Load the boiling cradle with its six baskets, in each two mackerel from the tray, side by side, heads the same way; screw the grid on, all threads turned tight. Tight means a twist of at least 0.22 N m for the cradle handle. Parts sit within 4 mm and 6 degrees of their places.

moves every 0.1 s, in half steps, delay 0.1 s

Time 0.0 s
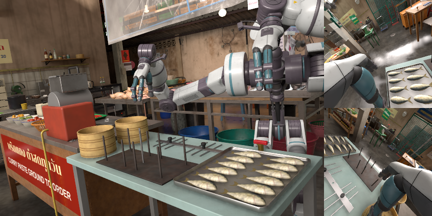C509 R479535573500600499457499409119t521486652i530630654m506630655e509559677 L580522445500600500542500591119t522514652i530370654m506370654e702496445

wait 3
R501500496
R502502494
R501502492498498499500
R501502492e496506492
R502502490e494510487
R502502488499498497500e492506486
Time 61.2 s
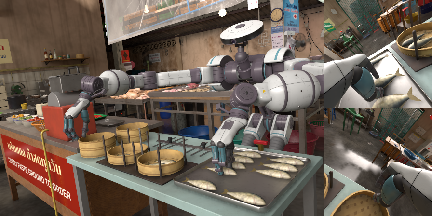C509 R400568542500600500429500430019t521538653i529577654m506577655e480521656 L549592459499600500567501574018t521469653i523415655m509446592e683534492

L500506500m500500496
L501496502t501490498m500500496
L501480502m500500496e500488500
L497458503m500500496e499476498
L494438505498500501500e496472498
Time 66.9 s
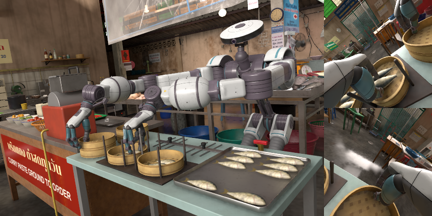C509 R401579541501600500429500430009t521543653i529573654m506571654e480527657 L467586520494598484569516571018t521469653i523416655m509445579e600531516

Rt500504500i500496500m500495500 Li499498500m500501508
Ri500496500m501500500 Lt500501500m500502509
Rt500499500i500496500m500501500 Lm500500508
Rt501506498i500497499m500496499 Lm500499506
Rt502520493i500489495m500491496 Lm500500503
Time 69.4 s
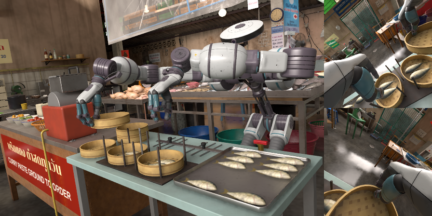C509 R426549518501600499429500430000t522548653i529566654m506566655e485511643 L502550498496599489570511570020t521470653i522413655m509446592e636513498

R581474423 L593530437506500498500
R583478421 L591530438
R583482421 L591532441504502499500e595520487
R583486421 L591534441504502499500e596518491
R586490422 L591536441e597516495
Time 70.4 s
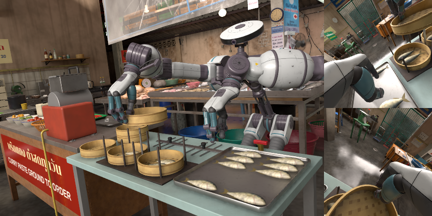C509 R468544478500600499429499430000t522548653i529566654m506566655e505505610 L549567467498600495571505570020t521470653i522413655m509446592e684524492

R547552456 L591538441504500499500e582514515
R524548475t502525490i500484493m501490495 L590536442504500499500e572510516
R509534492t501524490i500485493m501491495 L590534442504500499500e572510518
R502516499 L584530444e561506517
R500504500 L576524451503502500500
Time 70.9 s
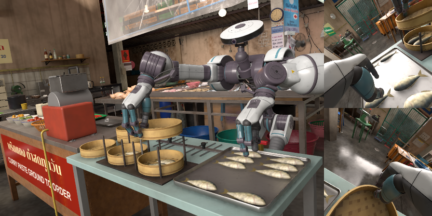C509 R479554467499600499429499430000t522548653i531566654m507566655e513510601 L571576452499600499572502569020t521470653i522413655m509446592e704527496

R502504499 L558520463
L538516477502500499500
R500502500 L518510488
L508504494
L503502497
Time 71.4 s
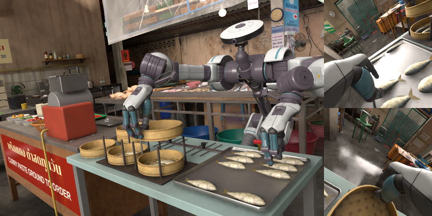C509 R479555467499600499429499430000t522548653i531566654m507567654e513510601 L585581444499600500572501569020t521470653i522413655m509446592e714528499

hold
hold
hold
hold
R495502504502500499500
R492502506
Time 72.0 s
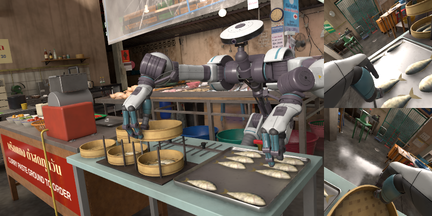C509 R479555467499600499429499430000t522548653i531566654m507567654e512510601 L585581444499600500572501569020t521470653i522413655m509446592e714528499

R491504505502500499500
R493504504
R497502503502500499500
R497500503
hold
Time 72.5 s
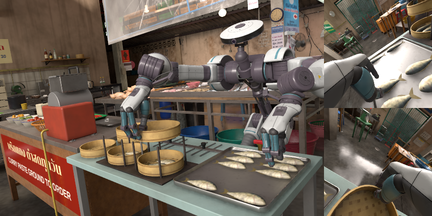C509 R477556469500600500429500430000t522548653i531566654m507567654e512511601 L585581444499600500572501569020t521470653i522413655m509446592e714528499

hold
hold
R500506500 L500508500
R503514500501500502500 L500518500
R503520500t502524491i498486494m500490495 L500532500501502502500
R502522499 L500540500
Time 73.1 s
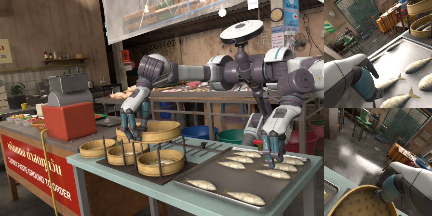C509 R477558469500600501429500430000t522548653i530566654m507567654e512511601 L585584444499600500572501569020t521470653i522413655m509446592e714528499

R500532500 L502538499
R500544500 L500532500
R500558500 L500522500
R500566500 L500516500
R500558500e497524503 L500508500t500501500
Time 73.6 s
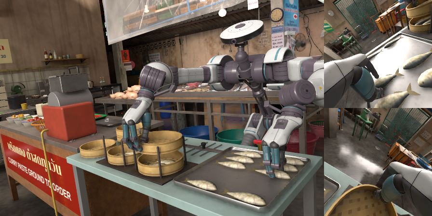C509 R477567469500600501429500430000t522548653i528566654m506566654e511517601 L585591444498600501573501568020t521470653i522413655m509446592e714531499

R500542500 Le499492498
R500524500t502525489i501484493m500490495
R500516500t502524490i501485493 Lt501501501
R500510500 Li500499500
Ri498486494
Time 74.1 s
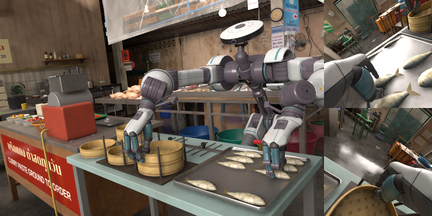C509 R477577469500600501429500430000t522548653i531566654m505566654e511521602 L585592444498600500573501568020t521470653i522414655m509446592e714530499

hold
R499500498
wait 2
Lt501502500
R498500501 Li500501500
R495500504499500498500
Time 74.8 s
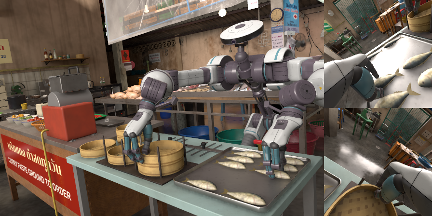C509 R477577469500600501429500430000t522548653i529567654m505566654e511522602 L585592444498600501573501568020t521470653i522413655m509446592e714530499

hold
R494502502t501523490i500484493 Lt501502501
R496504501
hold
R500502500
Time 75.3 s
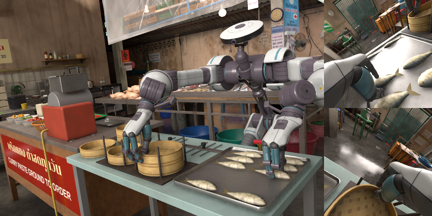C509 R476578469500600500429500430000t522548652i529567654m505566654e510522603 L585592444498600501573501568020t521470653i522413655m509446592e714530499

hold
Lt501503500
Rt500518494i500489496m501493497 Lt501499500i500501500
Rt500506498i500496499m500498499 Lt500495500i500505500
Rt500499500i500501500m500501500
Lt500499500i500501500
Rm500501500 Lt501495499i501504499m500500499
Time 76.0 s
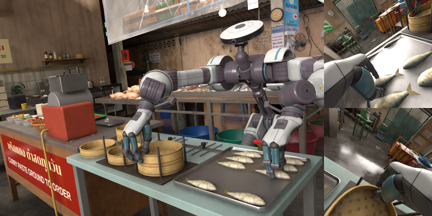C509 R476578470500600500429500430001t522546653i530568654m505567655e510522603 L585591444498600501573501568018t521469654i522415655m509446592e714530499

Rt500500499i500501500 Lt501490498i501509498m500500496
Rt500498500i500503500m500503500 Lt501487497i501511497
Rt500493500i500508500m500509500 Lm500500496
Rt500492500m500509500 Lt501487497i501511498m500500496
Rt500495500m501506500 Lm500500496
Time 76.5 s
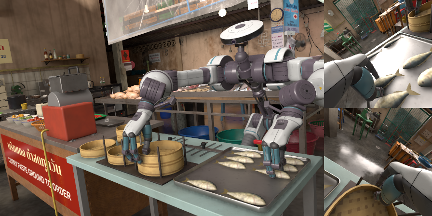C509 R476578469500600500429500430012t522541653i530574654m505573654e510522603 L585592444499600501573500568016t521468653i523417654m509446588e714530499

R500500500t500499501 Lm500500496
R500488500 L499508498500500497500m500500496
R499474498 L499508498503500495500
R498454501 Lt502487497m500500497
R496440508
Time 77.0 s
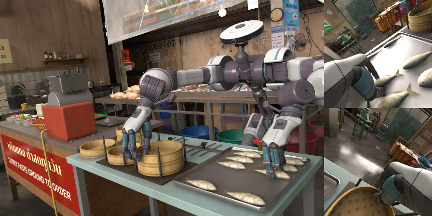C509 R476575470500600500429500430018t522539654i530576654m506577654e510521603 L585592444500600501573499568015t521468653i523418655m509446582e713530499

R489422527e477454529 Lm500499498
R482418548e463450549 L501506502
R475424570e447454574 L501496502500500500500
R470442587e439468586 L500482500497500503500
R465458599e436478599 L496460501
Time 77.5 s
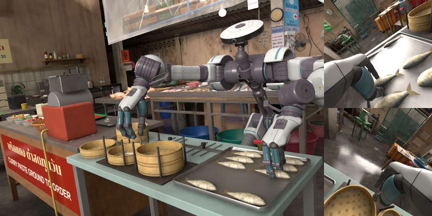C509 R473555481500600500429500430018t522539654i530577654m506577654e502511612 L585591444500600502573499568015t522467653i523417655m509445579e713529499

R463470606e439488605 L487442506
R462482609e444492605 L461432516
R464496610e450496609 L437432524498500501500
R462506609e455502609 L415436529
R461516610e460514608 L407448535497498500500
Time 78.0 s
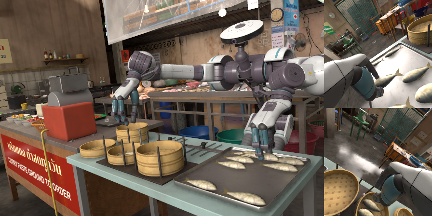C509 R464550507500600499429499430018t522539654i530577654m506577654e488507638 L576576447498600500573502568015t522467653i523417655m509445579e709526497

R462518609e465516606 L401454537
R464524607e471514604 L400462538497498500500
R464526604e477514602 L398464537
R465532606e482518608 L397472538497500500500
R464528604e487518604 L396472537496500501500
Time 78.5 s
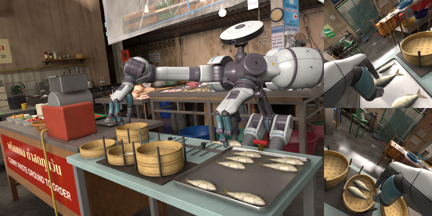C509 R456555532500600500429500430018t522539654i530577654m506577654e479511666 L554567455498600499572502569015t522467653i523417655m509445579e688523492

R463532606e491522603 L395480539
R464534604e496520599 L395488539496498501500
R464528602e501516602 L392490539
R466528603e506516601 L394496541
R466528603e509516596 L395502539496500501500
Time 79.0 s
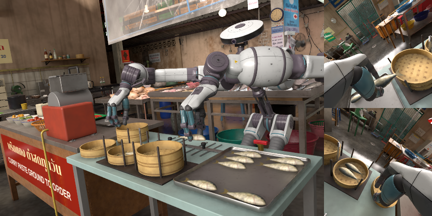C509 R446563561500600500429500430018t522539654i530577654m506577654e477515692 L524562466498600496572504570015t522467653i523417655m509445579e662520492

R468522591499500498500e511514586 L395508539
R476516574e512508568 L398514537
R484512550 L413522533498498501500
R492508528 L432524525497498503500
R496508511 L460524515
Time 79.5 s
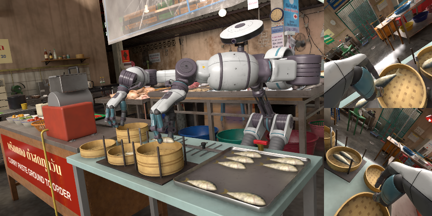C509 R439568580500600499429500430018t522539654i530577654m506577654e480518712 L499565475498600494571506570015t522467653i523417655m509445579e637520497

R498502504 L479516507
L493508501
L497504503
hold
hold
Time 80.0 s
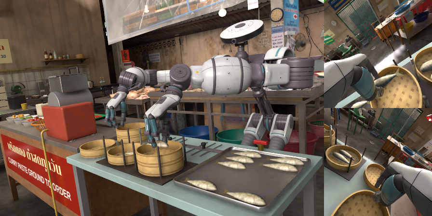C509 R439568581501600499429500430018t522539654i530577654m506577654e480519713 L495568477497600493571507570015t522467653i523417655m509445579e632522499

hold
hold
L500510500
L497522500
L497540500500498500500
L499546498
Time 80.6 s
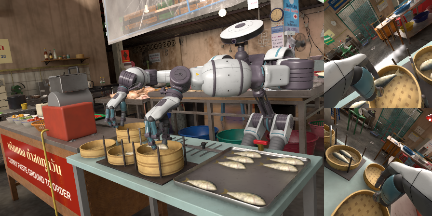C509 R439568581501600499429500430018t522539654i530577654m506577654e480519713 L495571477497600493571507570015t522467653i523417655m509445579e632523499

L500542497
L500524497
L500512500
L500506503
hold
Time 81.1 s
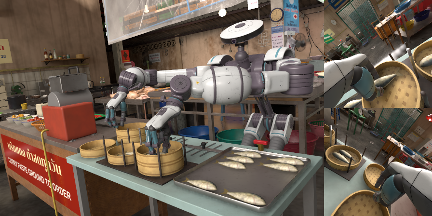C509 R439568581501600499429500430018t522539654i530577654m506577654e480519713 L495578476497600493570507571015t522467653i523417655m509445579e631528499

L500502500
hold
hold
hold
Lt501494499i501505499
Lt501500500i500501500
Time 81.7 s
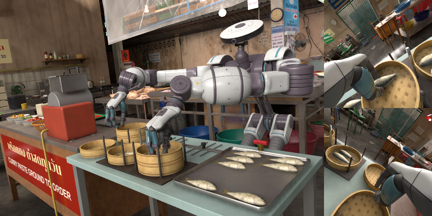C509 R439568581501600499429500430018t522539654i530577654m506577654e480519713 L495579477497600493570507571015t522467653i523417655m509445579e631528499

Lt500501500i500499500
hold
Lt499500500i500499500
Lt500502500i500498500m500500502
Lt500502500i500497500m500501507
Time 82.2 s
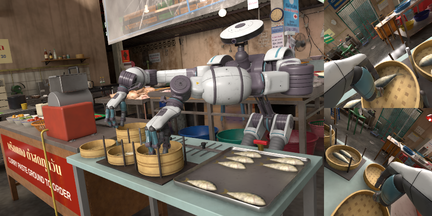C509 R439568581501600499429500430018t522539654i530577654m506577654e480519713 L495579477497600493570507571018t521469653i523415655m509445579e631528499

Lm500502509
Li500499500m499501509
Lm499499506
L500492500m500500503
L500480500m500499502
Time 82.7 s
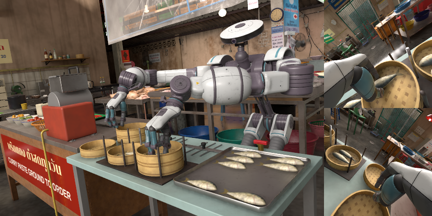C509 R439568581501600499429500430018t522539654i530577654m506577654e480519713 L495579477497600493570507571020t521470653i523413655m508446591e631528499

L503460500e503476497
L509444498e505468496
L531438493502500499500m500500501e528468490
L558442486e556474483
L587458480503500500500e583482475
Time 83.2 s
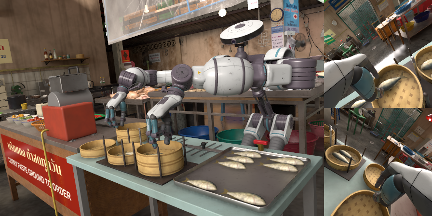C509 R439568581501600499429500430018t522539654i530577654m506577654e480519713 L498567476497600493570507571021t522470653i523413655m508446593e634523498

L605472476504500499500e599490476
L613490474e609500478
L615500473e610504482
L613514474503500497500e609508488
L613520474504500499500e609510494
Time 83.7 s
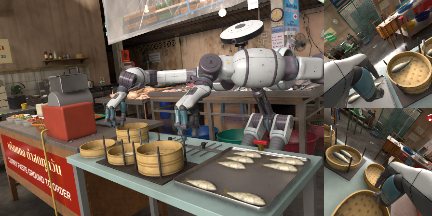C509 R439568581501600499429500430018t522539654i530577654m506577654e480519713 L525562470497600495570506571021t522470653i523413655m509446593e658521492

L613526474504500499500e610512498
L613530474504500499500e606514503
L611532474e604514507
L609530475504500499500e604510513
L610538477e599512517
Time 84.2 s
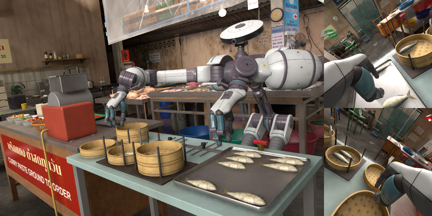C509 R439568581501600499429500430018t522539654i530577654m506577654e480519713 L551568464497600497570504571021t522470653i523413655m509446593e686523492

L609532475503500497500
L610534477503500497500
L609532475504500499500
L603528477504500499500
L593524478e581496532
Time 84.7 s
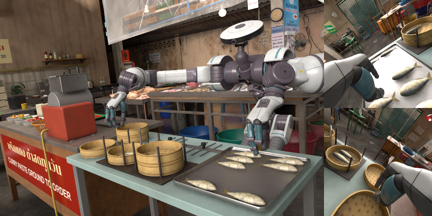C509 R439568581501600499429500430018t522539654i530577654m506577654e480519713 L581578457498600500570501571021t522470653i523413655m509446593e712527498

L573518484
L548512489502500499500
L526510494
L510504497
L504502499
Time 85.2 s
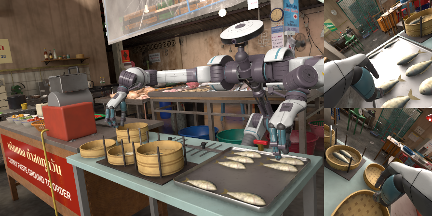C509 R439568581501600499429500430018t522539654i530577654m506577654e480519713 L595581455499600501570500571021t522470653i523413655m509446593e726526504

hold
hold
hold
hold
L499508498
L502518499
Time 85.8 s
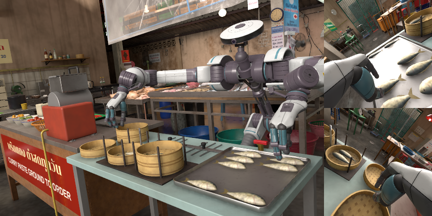C509 R439568581501600499429500430018t522539654i530577654m506577654e480519713 L596581454499600501570500571021t522470653i523413655m509446593e726526504

L502532499
L502540499
L502542499
L500532500
L501524502
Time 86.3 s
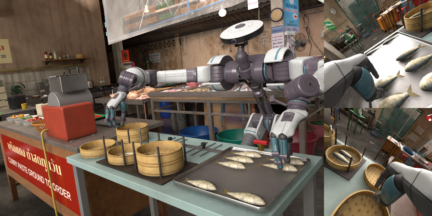C509 R439568581501600499429500430018t522539654i530577654m506577654e480519713 L596589454499600501570500571021t522470653i523413655m509446593e726528504

L500516500
hold
L500508500
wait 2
Lt500497500i500504500
Lt500495500i500506500
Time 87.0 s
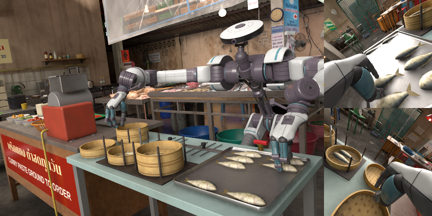C509 R439568581501600499429500430018t522539654i530577654m506577654e480519713 L596592454499600500570501571020t521471653i523413655m509446593e726529504

hold
Lt500499500i501504499
Lt500494499i501508498m500500498
Lt501490498i502512497m500501496
Lt501489497i502512497
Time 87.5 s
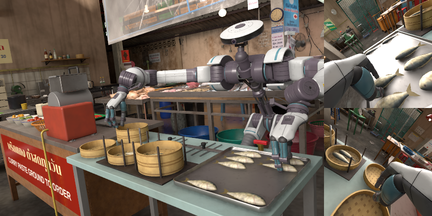C509 R439568581501600499429500430018t522539654i530577654m506577654e480519713 L596592454499600501570501571017t521468653i523416655m509446592e726529504

Lt501488497i502512497m500500496
L502502499m500500496
L501490502m500500496
L498472501m500500496
L491452502
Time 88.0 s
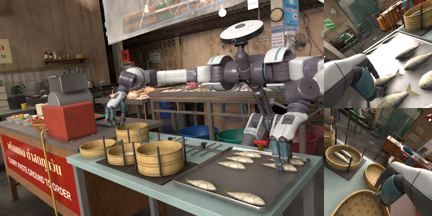C509 R439568581501600499429500430018t522539654i530577654m506577654e480519713 L596591454499600501570500571015t522467653i523417654m509446585e726529504

L474438509m500500496e481480490
L450432518497500500500e465482482
L425434525496500501500m500499497e443486474
L410442530496500501500e426492470
L405450532496500501500e418490469
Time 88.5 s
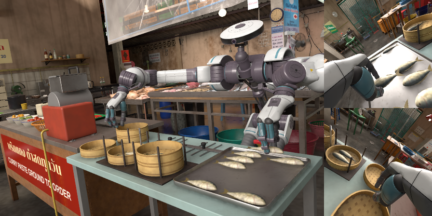C509 R439568581501600499429500430018t522539654i530577654m506577654e480519713 L585575458498600499570502571015t522467653i523417654m509446580e719526501

L402454532494502502500m500499499e415490472
L400458533494502502500e412490474
L399460534494500502500e406488477
L397466535493500501500e404488481
L397468535e402488485
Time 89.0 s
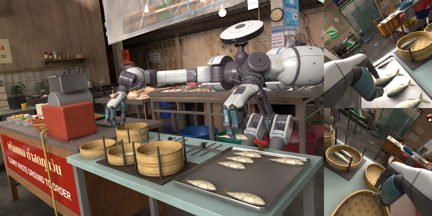C509 R439568581501600499429500430018t522539654i530577654m506577654e480519713 L560564466497600495571506571016t522467653i523417654m509444579e698523494

L397470535494500502500e400486489
L397476535494500502500e398486493
L394476535494500502500
L394478535494500502500
L396488537494500502500e399496506
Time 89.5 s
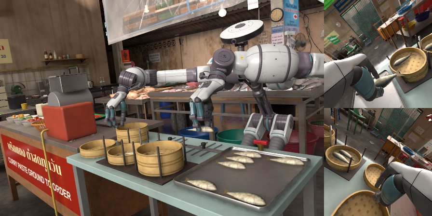C509 R439568581501600499429500430018t522539654i530577654m506577654e480519713 L533557475496599490571509570016t522467653i523417654m509444579e672520491

L394496535494502502500e402492510
L397510535494502502500e403496515
L403526533494500502500
L425546528494500502500
L453554515
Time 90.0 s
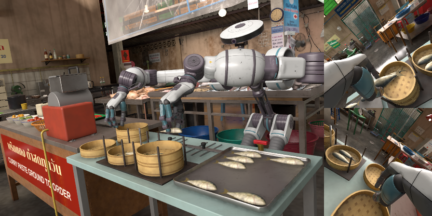C509 R439568581501600499429500430018t522539654i530577654m506577654e480519713 L507560484495599486571513569016t522467653i523417654m509444579e646519494

L479546507497500503500
L496528501
L500512500
L500506500498502501500
hold
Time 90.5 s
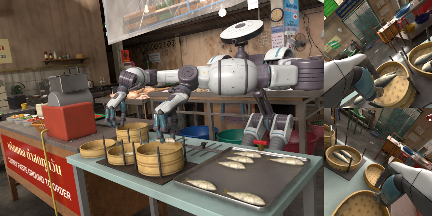C509 R439568581501600499429500430018t522539654i530577654m506577654e480519713 L503568485494599484571515569016t522467653i523417654m509444579e640524496

hold
L500500500t502489498i501511498
hold
hold
R500512500 L500510500500496500500e500498500
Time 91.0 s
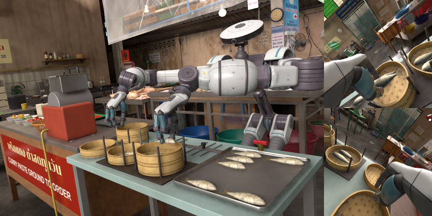C509 R439568581501600499429500430018t522539654i530577654m506577654e480519713 L503568485494599484571516568016t522467653i523417655m509444579e640524496

R499524498501500502500 L500520500500494500500e496502501
R499540498 L500532500500494500500e496512501
R500544497 L500538500500496500500e498518501
R500544500 L500534500e503516500
R500532500 L500518500
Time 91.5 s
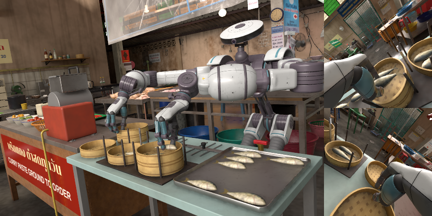C509 R439575581500600500429500430018t522539654i530577654m506577654e480521713 L503574485494599484569515571016t522467653i523417655m509444579e640526496

R501518502 L500508500
L500504500
hold
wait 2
L500500500500502500500
L500500500500504500500
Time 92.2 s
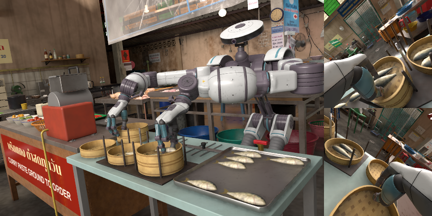C509 R439579581500600500429500430018t522539654i530577654m506577654e480522713 L503577485494599484568516571016t522467653i523417655m509444579e640528496

L502500499500506500500
hold
L500500500501502502500
L498500501501502502500
hold
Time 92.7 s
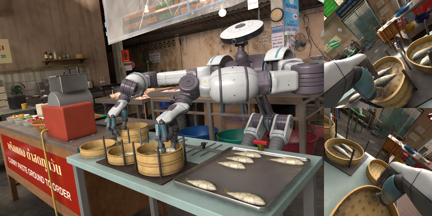C509 R439579581500600500429500430018t522539654i530577654m506577654e480522713 L503577485494599484571516569016t522467653i523417655m509444579e641528496

hold
Lt501492498i501508498
Lt500497499i500503499
Lt500501500i500499500
hold
Li500499500
